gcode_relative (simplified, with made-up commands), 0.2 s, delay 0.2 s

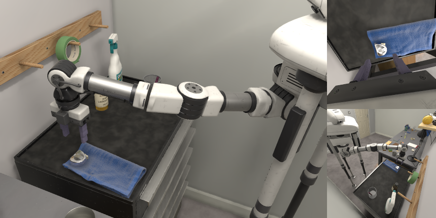R 567 617 128, 0 -2 -100, -87 -49 1, 62. Camera -157 828 754, 64 -50 -58, -59 -81 5

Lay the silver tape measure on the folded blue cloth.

M2
